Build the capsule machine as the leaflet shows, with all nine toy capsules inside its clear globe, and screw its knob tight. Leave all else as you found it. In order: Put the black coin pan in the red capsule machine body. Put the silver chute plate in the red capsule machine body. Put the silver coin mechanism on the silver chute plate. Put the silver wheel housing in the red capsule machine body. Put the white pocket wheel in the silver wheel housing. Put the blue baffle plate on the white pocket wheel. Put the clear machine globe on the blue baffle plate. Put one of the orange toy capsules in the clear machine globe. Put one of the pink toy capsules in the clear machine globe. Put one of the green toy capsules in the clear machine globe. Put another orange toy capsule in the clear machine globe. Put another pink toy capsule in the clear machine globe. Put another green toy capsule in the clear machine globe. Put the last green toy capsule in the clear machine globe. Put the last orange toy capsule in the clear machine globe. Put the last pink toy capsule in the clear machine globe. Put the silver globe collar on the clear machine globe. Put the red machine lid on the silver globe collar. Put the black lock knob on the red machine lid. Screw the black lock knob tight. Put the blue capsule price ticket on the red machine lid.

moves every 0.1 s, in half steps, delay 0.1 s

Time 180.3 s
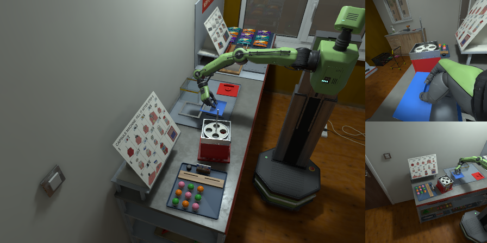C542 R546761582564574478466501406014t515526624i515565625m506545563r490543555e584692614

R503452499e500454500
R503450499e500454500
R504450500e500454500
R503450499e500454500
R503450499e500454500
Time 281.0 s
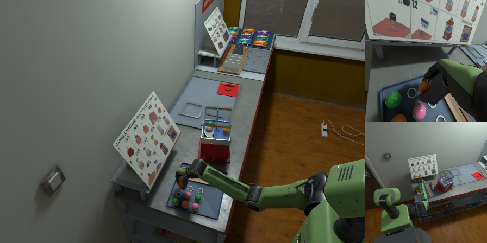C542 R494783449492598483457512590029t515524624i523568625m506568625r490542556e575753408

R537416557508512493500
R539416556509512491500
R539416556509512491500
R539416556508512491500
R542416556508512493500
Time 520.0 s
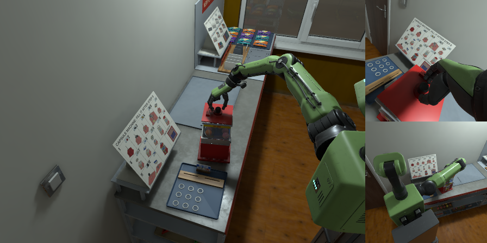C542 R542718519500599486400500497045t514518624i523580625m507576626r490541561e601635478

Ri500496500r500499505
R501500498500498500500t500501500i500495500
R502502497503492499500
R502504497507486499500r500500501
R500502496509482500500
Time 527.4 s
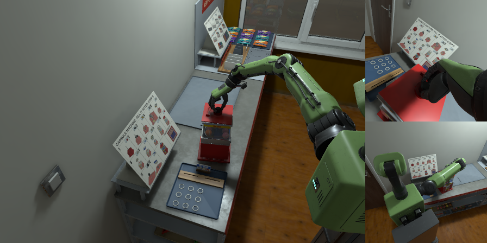C542 R542719518501599486400501496020t513531623i525565625m506566624r490543556e601636478

hold
R499494502t514532486i495482493
hold
Rt512524491i497486495m500488495
Rt504509498i500495499m500496499
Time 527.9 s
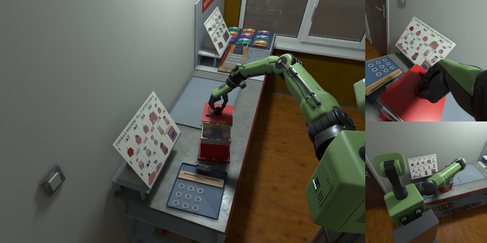C542 R542719518501599484400501498020t513530624i524566625m506566624r490543556e601636478

Rt500499500i501500500m500501500
Rt500498500i500502500m500502500
Rt500498500i500503500m500503500
Rt500497500i500503500m500504500
Rt501492500i499506500m500507500r500498504
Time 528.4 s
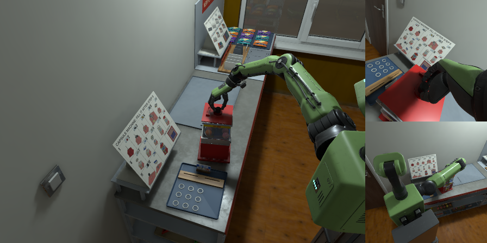C542 R542718518501599484400501499028t513527624i525570626m506569625r490543556e601635478

Rt502493500i499504499m500504500r500497506
Rt502496500r500498507
Ri499500500r500499506
hold
R501500498502494501500r500500502
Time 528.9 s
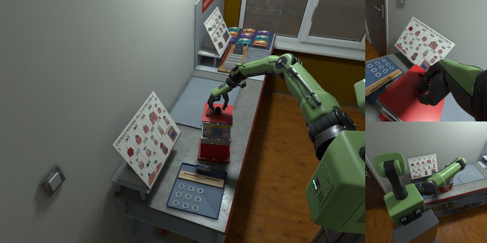C542 R542718518501599484400501499038t515520624i524573625m506574625r490540565e601635478

R502498497505486503500
R500496496508482502500
R499498497511480501500
R499498497511480501500
R499500497511478501500
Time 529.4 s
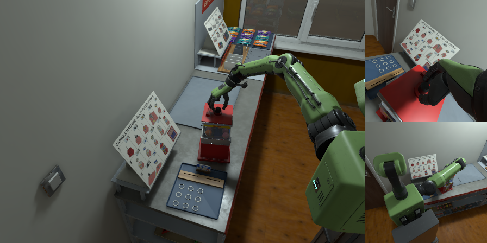C542 R542718518501600491401500484038t515520624i524573625m506574625r490540566e600635478

R499500497511478501500
R501500498510478503500
R501498498510480503500
R501498498511480504500
R500498496511480504500
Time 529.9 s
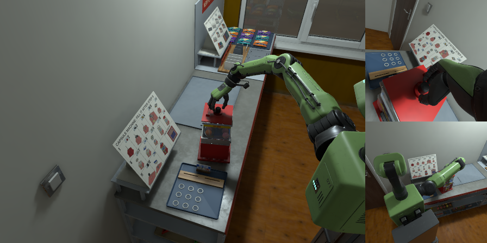C542 R542718518499600501406500465038t515520624i524573625m506574625r490540566e599634478

R502500497510480503500
R502500497509478505500
R502500497509478505500
R501500498510480506500
R501498498510480506500
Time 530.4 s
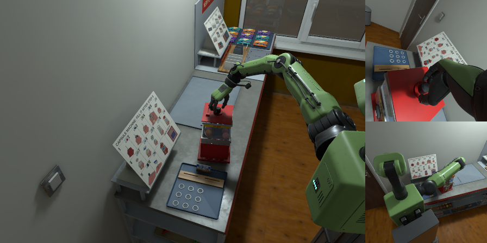C542 R542718518494599510415500448038t515520624i524573625m506574625r490540566e599634478

R502498497509480505500
R502500497508480507500
R501500498508482507500
R501500498506486506500
R501500498503492502500
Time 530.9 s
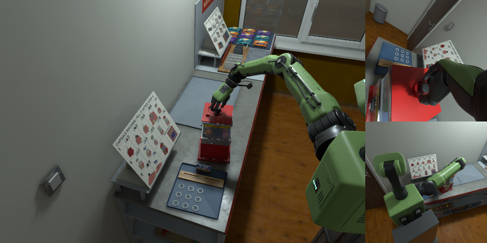C542 R542718518486598515424500435038t515520624i524573625m506574625r490540566e600635478

hold
hold
Rt500503500i500496500m501497500
Rt500504500i500495500m501496500
Rt500504500i500495500m500496500
Rt500504500i500495500m500496500
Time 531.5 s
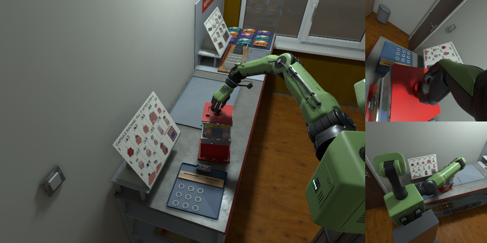C542 R542718518486598516425500434032t515523624i524569625m507570625r490540566e600635478

Ri500495500m500496500
Rt500503500i500499500m500501500
Rt500503500m500501500
Rt500506499i499495499m500497499
Rt502521493i498486496m499488496r500500498
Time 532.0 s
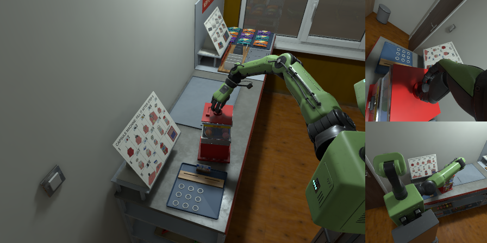C542 R542718517486598516425500434026t515527624i524567626m506569625r490540566e600635478

Rt504535485i497478492m499481492r500500497
Rt505539481i497476491m499479491r500500497
Rt505539481i497476491m499479491r500500497
Rr500500497
Rr500500497
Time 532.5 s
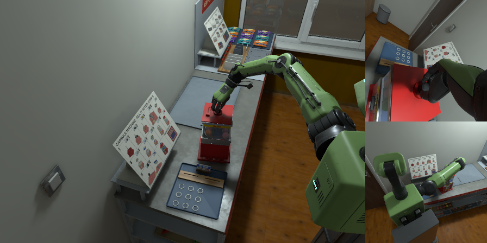C542 R542718518486598516425500434020t516530624i526563625m505566625r490540562e600635478

Rr500501497
hold
hold
R499498502497508498500t503539481r500501498
R499498502493516496500
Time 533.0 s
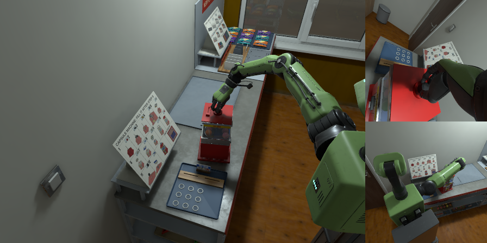C542 R542718518487598515425500434020t516530624i527563625m505566625r490541558e600635478

R498498503492518493500
R498498503492518493500r500501499
R497498505492518493500
R497496505493518496500
R497496505493518496500t508539480m500479490
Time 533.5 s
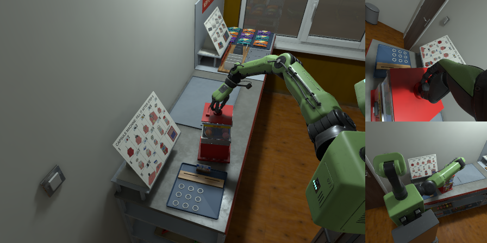C542 R543718517494599510415500447019t513530623i527561625m505567625r490543556e599634478

R497496505491520495500
R496496507491520495500
R496496507493520496500
R500500500502496501500t511539480i493479490m500478490
R500500500505488503500
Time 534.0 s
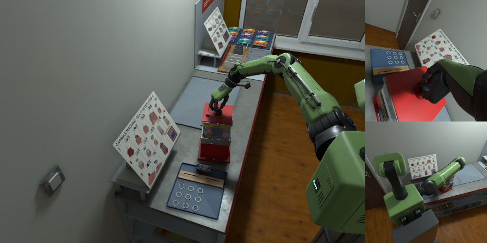C542 R543718517498600503409500459018t510530623i527560625m505567625r490543556e599634478

hold
Rt512539480
hold
R499500502498504499500
R499498502495512497500
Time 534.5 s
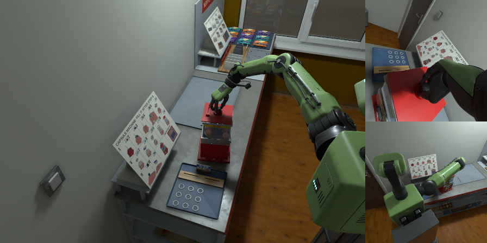C542 R543718517497600506411500454019t512530623i527561625m505567624r490543556e599634478

R499498502491518495500t513539480i493478489
R499500502490520497500
R498500503490520497500
R499500506490522497500t517540479i498478490
R498500508490522497500
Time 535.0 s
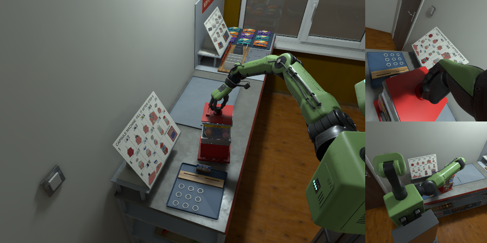C542 R542718516500600498406499467020t508529623i521562625m505567624r490543556e600635478

R500500509490524497500
R500500509490524497500
R500500509490524497500
R500500509489522499500t519541479
R501500510489524499500
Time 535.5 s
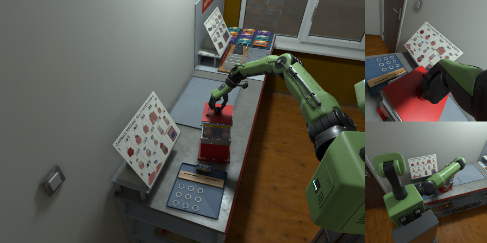C542 R542718517502599489401500484020t509529623i521563625m505567624r490543556e601635478

R501502510489522499500
R502502508494518499500
R504502509496512500500t497532483i500481492m500480492
R509502509496510500500t492512494i500482493m500485494
R515500511496508500500
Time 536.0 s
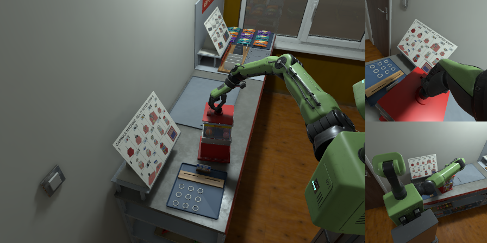C542 R540718516501598483400500497000t529558612i521556623m506558622r490543556e601636478

R516500509497508501500t492510495i500482493m499484493
Rt494512494i502483493m498485494
R510504510t494513493i502483493m498486494
Rt492514492i499481492m499484492
R510504503t488514492i495483492m502487493r500501499
